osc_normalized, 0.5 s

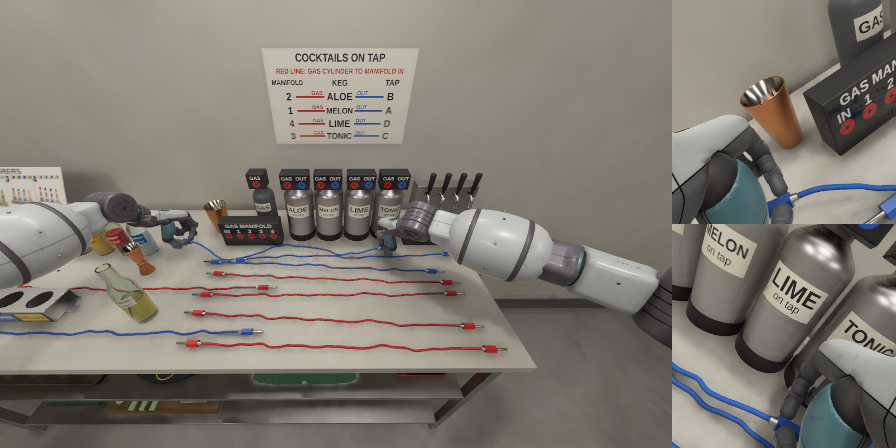R 784 -173 39, 5 3 -100, 99 12 5, 1, tips 25 41 133, 28 70 135, 9 55 79. L 797 533 58, -2 -10 -99, -99 15 1, 1, tips 24 -41 134, 27 -70 136, 9 -54 85. Base. Head 0 38. Camera 196 0 607, 79 0 -61, 0 -100 0

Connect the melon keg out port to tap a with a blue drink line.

[-0.063, -0.156, 0.037, 0.072, -0.215, 0.496, 0.99, 0.000, 0.000, 0.000, 0.000, 0.000, 0.000, 0.000, 0.000, 0.000, -0.109, -0.748, 0.367, 0.034, -0.031, -0.533, 1.00, -0.004, -0.013, -0.006, 0.004, 0.018, -0.013, 0.000, 0.000, -0.013, 0.000, 0.000, 0.000, 0.000, 0.000]
